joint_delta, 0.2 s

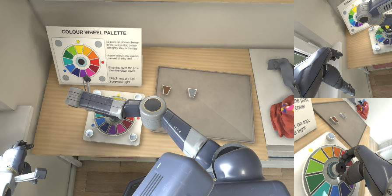R joints -31 77 -81 22 63 -115 157, 491 58 827, 0 0 -100, -28 -96 0, 22, tips 8 29 123, 24 66 125, 6 66 125, -10 43 56, -22 42 51. L joints -91 -66 145 128 83 -114 20, 316 354 1052, 0 0 -100, -100 0 0, 96, tips 15 12 123, 21 -106 124, 4 -106 125, -13 -107 122, -28 -104 102. Torso joints 527. Base. Camera 70 40 1847, 39 -13 -91, -33 -95 0

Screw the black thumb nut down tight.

R497500501492500503498502t500498500i500502500m500502500r500500499l501499500 L500500500499499500500500 B500500500
